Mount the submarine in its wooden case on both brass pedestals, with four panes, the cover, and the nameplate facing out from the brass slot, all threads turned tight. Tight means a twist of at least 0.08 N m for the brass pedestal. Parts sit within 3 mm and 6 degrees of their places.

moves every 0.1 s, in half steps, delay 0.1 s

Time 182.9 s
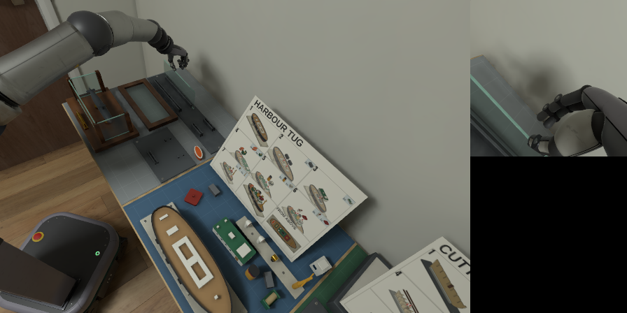C553 R465657473502600502578497562018t512524605i519554605m505554605r491533556e429583390

R498550504
R499548501
R497540500
R497526500
hold
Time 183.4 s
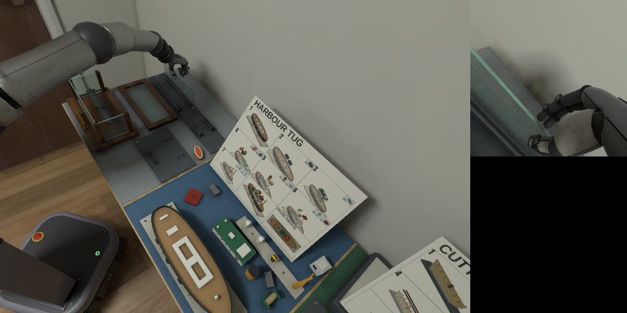C553 R465667473502600502579497562018t512524605i519554605m505554605r491533556e428590392

R499502499
hold
hold
hold
Rt500505500i500496500m500497501
Rt500506500i500495500m500496501
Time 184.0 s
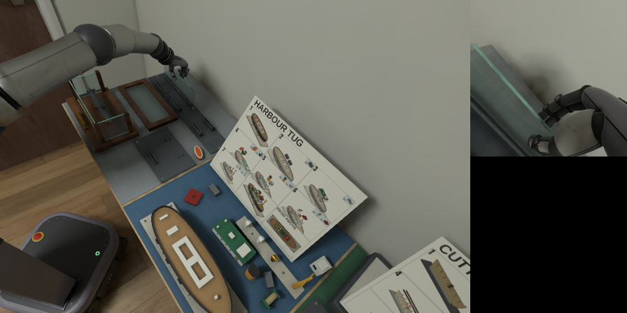C553 R465667473502600502578497562017t512524605i519554605m505554605r491533556e428591392

Rt500506500i500495500m500495500
Rt500506500i500494500m500494500
Rt500506500i500494500m500494500
Rt500506500i500494500m500494500
R497494500t500503499i500498499m500498499
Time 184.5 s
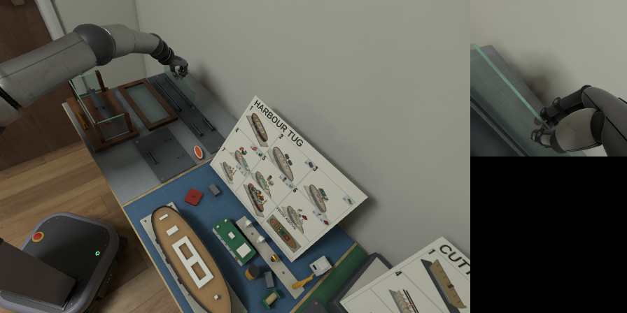C553 R465667473502600502579497562001t512533605i520546606m505546606r491533556e428591392

R497476500t501508497i499496498m500497498r500500499
R497450500t502514494i498494496m499495496r500500497
R499414499t502516493i499495497m499495497
R497386497t502516493i499493496m499493497r500500498
R496368498t502515494i498491496r500500498
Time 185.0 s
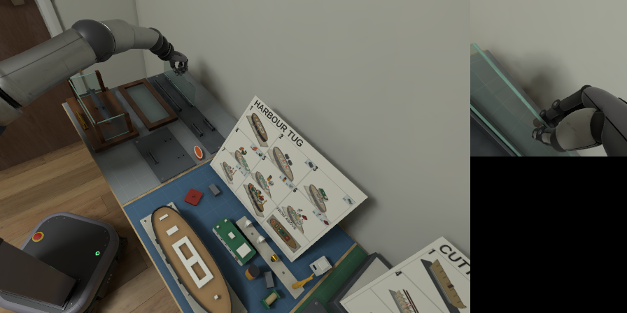C553 R466658474502600502579497562000t512534604i520545606m505545605r491534553e429584390

R492368494i498491497r500500498
R471386480
R447410459500500497500r500500498e496408455
R419444438e490400447
R402472425502500496500r500501498
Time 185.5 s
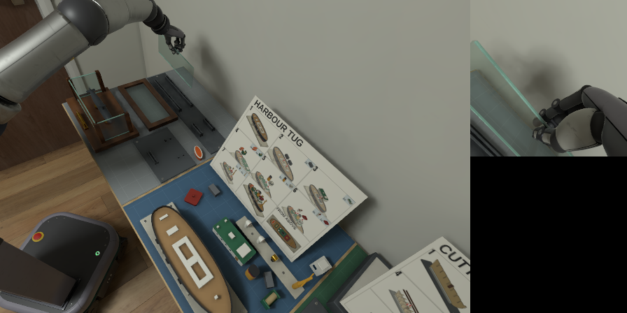C553 R460635470503600503578496562000t512534604i520544606m505545605r491534550e430566381

R392490417
R391498416503502497500
R391500416r500501498
R389500414500502497500
R388500416500500497500
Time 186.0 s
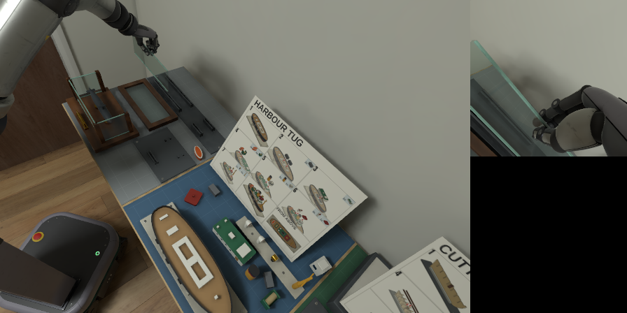C553 R438633453506600505579493561000t512534604i520544606m505545605r491535548e424550371

R388500416500500497500
R389500417503500497500
R396502422
R417516438501502499500
R444528459
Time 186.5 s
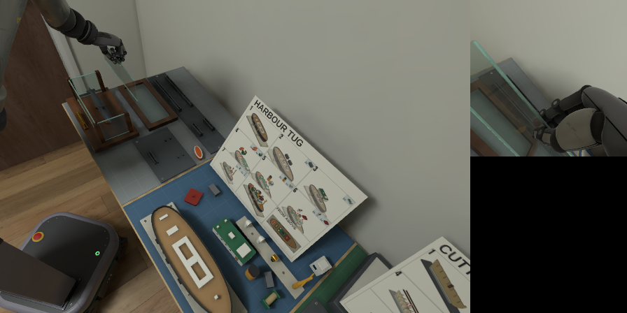C553 R416633436508599507579490561000t512534604i520544606m505545605r491535547e415542366

R470528479
hold
hold
hold
hold
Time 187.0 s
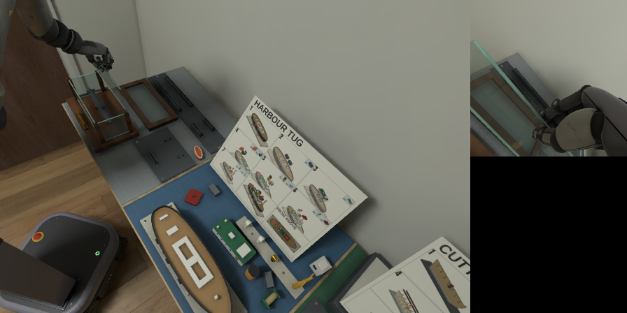C553 R411637433508599506579490560000t512534604i520544606m505545605r491535547e413542368

Ri497491496r500499502
hold
hold
Ri499493497r500499501
Rm500494497
Rr500499501
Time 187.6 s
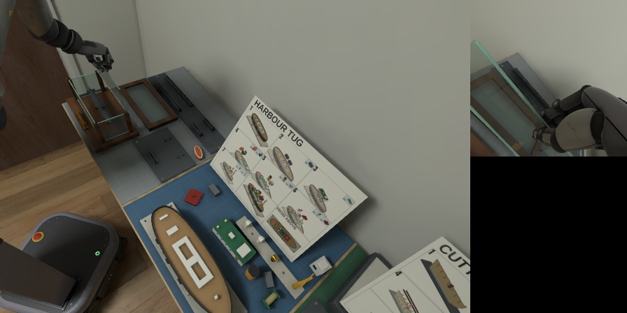C553 R411637433508599506579490560000t512534604i520544606m505545605r491534549e413542368

hold
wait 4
R500500500
hold
hold
hold
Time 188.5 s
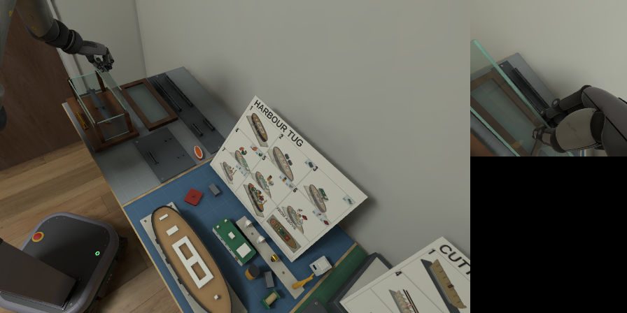C553 R411637433508599506579490560000t512534604i520544605m505545605r491533550e413542369

hold
R497500500499502499500
R497502497497506497500
R497506497499508496500
R497508497
R499510499
R499510499
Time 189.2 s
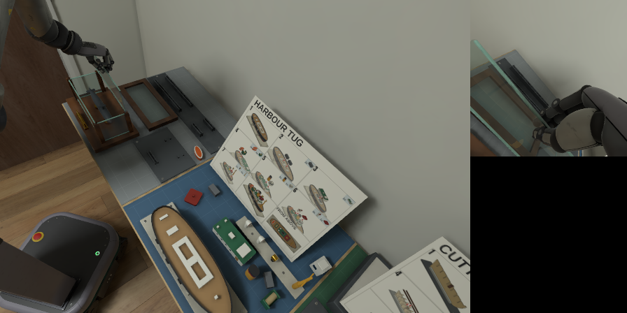C553 R411639432510599505581489558000t512534604i520544605m505545605r491533550e412543371

R499510499
R497510500
R499510499499500499500
R499508499496500498500
R499508499494500497500
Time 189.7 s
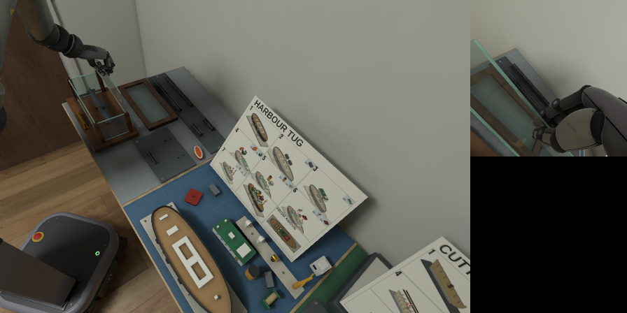C553 R411641432510599505581489558000t512534604i520544605m505545605r491533550e411544373

R497508500494500497500
R494510503496500496500
R494512505496500496500
R494512505
hold
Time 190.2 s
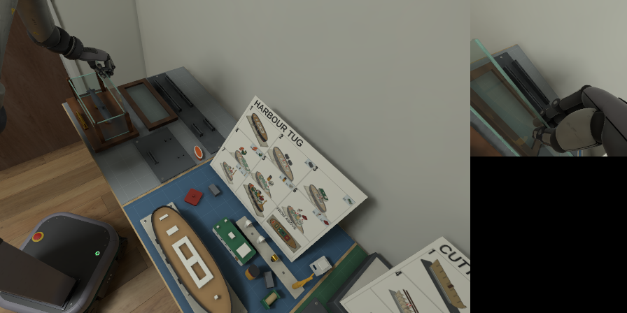C553 R411643433513599501581489558000t512534604i520544605m505545605r491533550e410545376

hold
hold
R499500499
R499514499
R499532499
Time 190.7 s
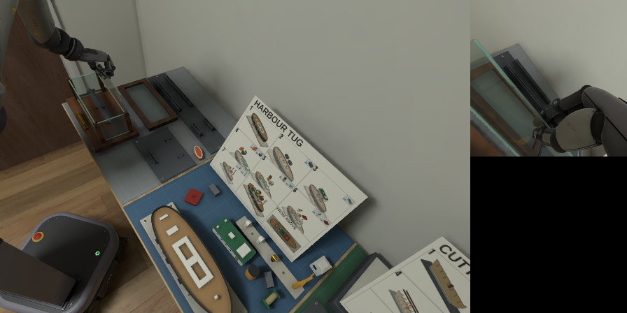C553 R411645433513599501581489558000t512534604i520544605m505545605r491533550e409546377

R499554499
R497568500
R497572500
R497568500
R499554499
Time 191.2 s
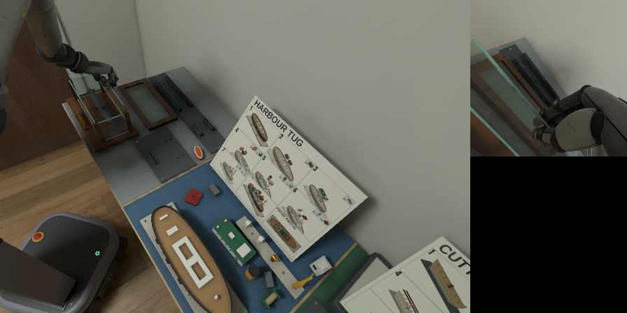C553 R411658433513599500581489558000t512534604i520544605m505545605r491533550e408554386

R499538499501500501500
hold
hold
R499500499
hold
hold
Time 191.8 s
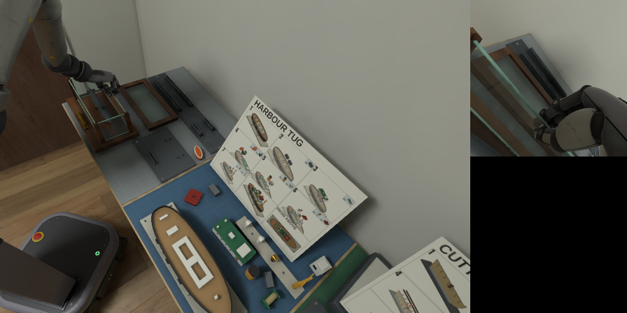C553 R411663433512599501581489558000t512534604i520545606m505545605r491533550e408557389

Rt501508498i499496499m500497499r500499500
Rt500499500i500499500m500499500r500500499
Rt500499500i500501500m500501500r500501500
Rt500498500i500503500m500503500r500501500
Rt500497500i500504500m500504500
Rt500492500i500509500m500508500r500500502
Rt500488500i500512500m500511500r500500504
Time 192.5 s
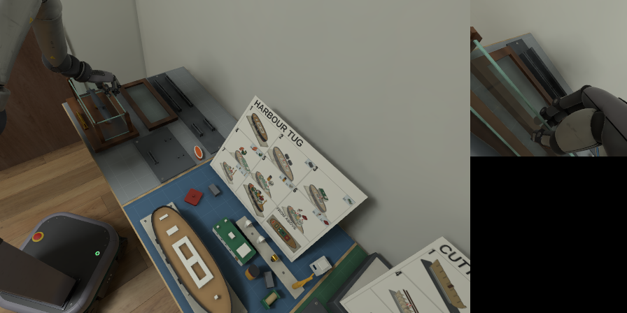C553 R411663433512599501581489558008t512529605i520550606m505550606r491534550e408557389

Rr500500504
Rr500500503
Rr500500502
hold
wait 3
R499488499
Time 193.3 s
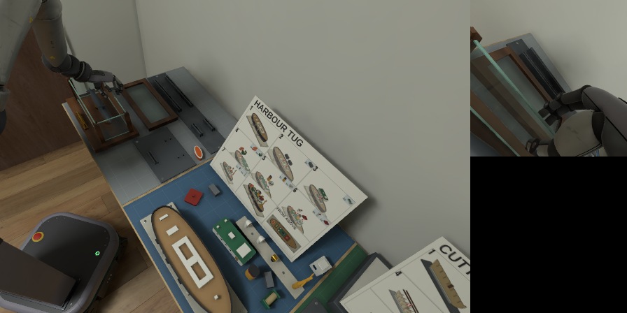C553 R411663433512599501581489558027t512519605i520559606m505559606r491533555e408557389

R499468499
R511446509499500501500
R536432527498498504500
R564440547498496510500
R588464564498496513500
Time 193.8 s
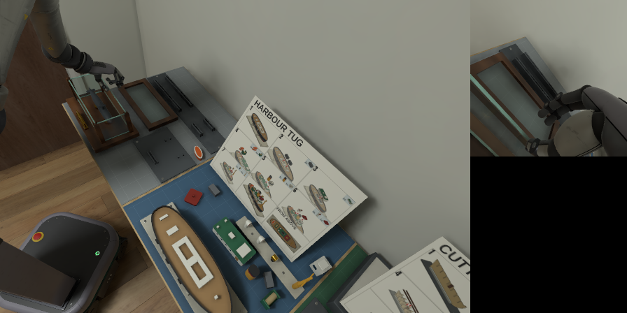C553 R416654437510599500580492559027t512519605i520559606m505559606r491533555e412552382

R603488574498496515500
R610504579497496514500
R603520574497494514500
R585544561498496513500
R560570542
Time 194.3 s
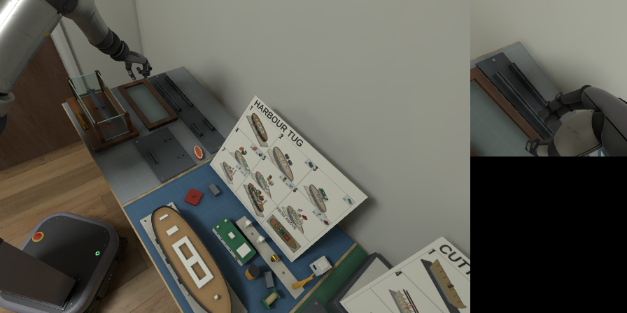C553 R437655452499600498579502561027t512519605i520559606m505559606r491533555e424560382

R532592523
R511596509
R499588501
R497564500
hold
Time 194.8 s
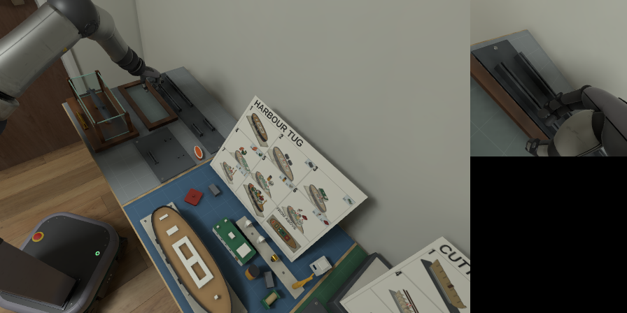C553 R441674455497600498579504562027t512519605i520559606m505559606r491533555e425574390

hold
hold
R496498498
hold
R500500500
R508506506503498497500
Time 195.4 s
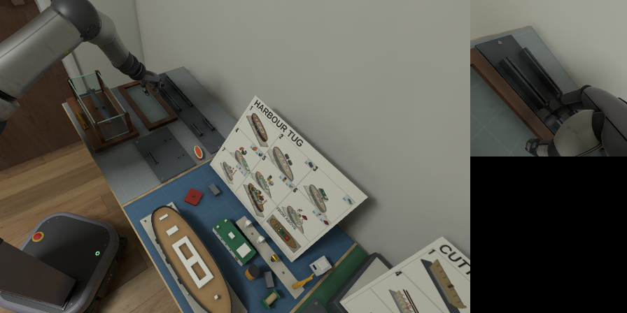C553 R441675455497600498579503562027t512519605i520559606m505559606r491533555e425575390

R516514512506498492500
R522520518508500490500
R519524518508500490500
R514526512
R505524506
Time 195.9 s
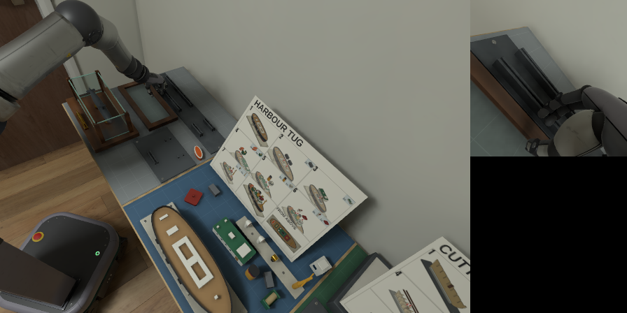C553 R445680458503600502578497562027t512519605i520559606m505559606r491533555e424580393

R501516501
R497506500501500499500
hold
hold
hold
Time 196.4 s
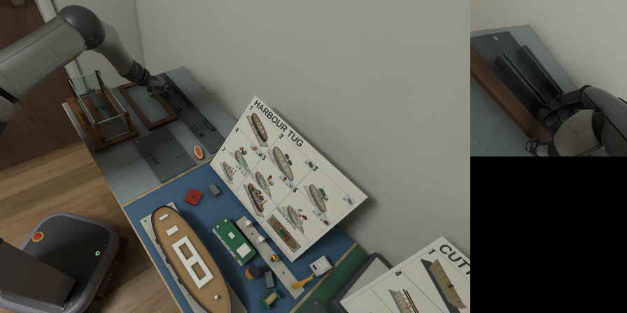C553 R446682459503600503578496562027t512519605i520559606m505559606r491533555e424582393

R499500499
R497502497
R497506497
R493506495
R492506494
R490502492494500505500
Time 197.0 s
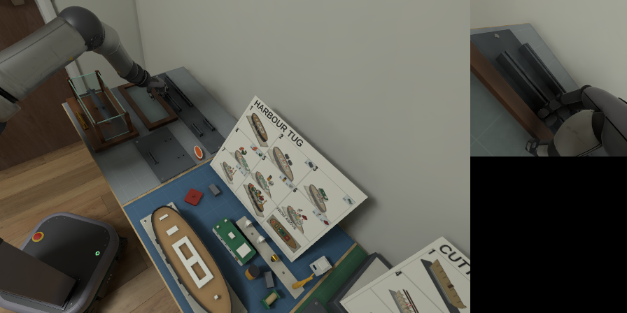C553 R445684458503600503578496562027t512519605i520559606m505559606r491533555e424583394

R492502494488500514500
R492500494482500522500
R493500495480500526500i499500499m500500499
R493502498486500521500
R496502498492500512500
